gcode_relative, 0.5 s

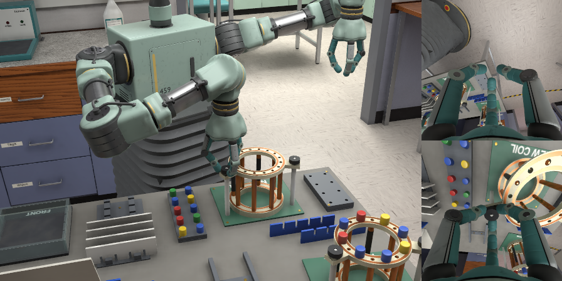R 449 -59 146, 0 0 -100, 66 75 0, 22, tips 0 -19 146, 17 8 146, -15 11 146. L 361 417 269, 0 0 -100, 14 99 0, 22, tips 0 19 147, 16 -10 146, -16 -9 147. Base. Camera 1258 -588 730, -76 46 -47, 53 85 -3

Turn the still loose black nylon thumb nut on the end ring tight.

T1 G91 G1 X-0.8 Y0.1 Z1.0 A-0.1 B0.4 C33.7 S35.5
T1 M100 (thumb) 0.0 -13.0 2.5
T1 M100 (index) 13.6 3.9 2.6
T1 M100 (middle) -11.1 9.9 3.5
T2 G91 G1 X0.0 Y0.0 Z0.0 A0.0 B0.0 C0.0 S21.9
